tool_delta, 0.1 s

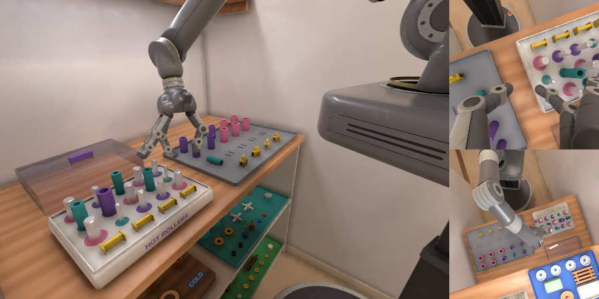R -125 275 590, 13 95 -30, -87 -3 -48, 44, tips 0 -34 176, 30 121 160, 0 33 178, -30 122 160. Base. Camera 392, -1 43 90, 100 2 0

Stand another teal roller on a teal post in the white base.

R490462503503476487501t500500500i500504496m500501500r500504497 B500500500
